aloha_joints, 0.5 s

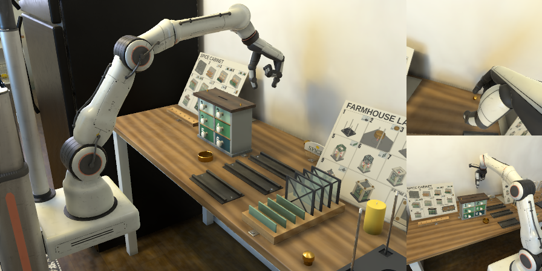R joints -2 28 58 -29 70 3, 799 19 256, 0 6 -100, 96 -29 -2, 36, tips 22 27 177, 22 106 178, 9 62 105, -14 57 94, -30 55 84. Torso joints 363. Base. Camera -218 -1162 694, 48 78 -39, 85 -53 -2
[-0.036, 0.480, 1.014, -0.512, 1.222, 0.056, 0.26, 0.022, 0.027, 0.177, 0.022, 0.106, 0.178, 0.009, 0.062, 0.105, -0.014, 0.057, 0.094, -0.030, 0.055, 0.084, 0.363, 0.000, 0.000, 0.000]

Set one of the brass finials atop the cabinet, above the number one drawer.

[0.012, 0.701, 0.849, -0.657, 1.197, 0.415, 0.16, 0.022, 0.037, 0.176, 0.022, 0.092, 0.177, 0.009, 0.062, 0.104, -0.014, 0.057, 0.093, -0.030, 0.055, 0.083, 0.363, 0.000, 0.000, 0.000]
